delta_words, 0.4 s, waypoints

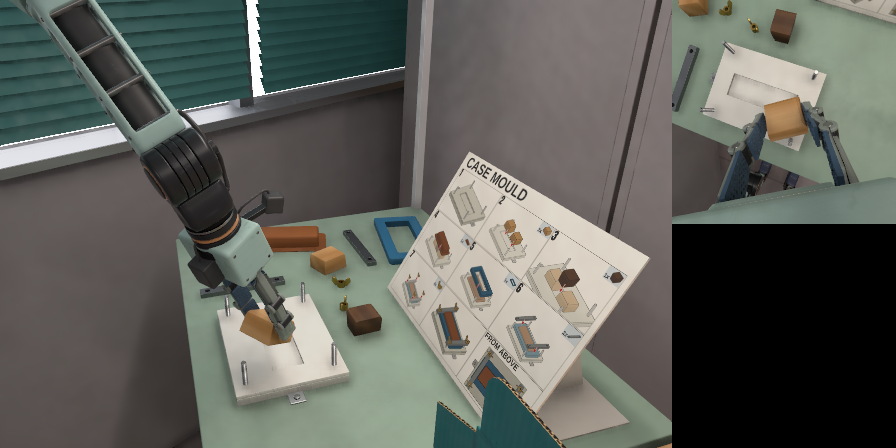R -104 455 658, 24 92 30, 79 0 -62, 56. Base. Camera 568, 0 42 91, 100 1 0

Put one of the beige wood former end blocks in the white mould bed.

R down 19 away 24 tipaway 10 cw 20 tipright 11 close 10
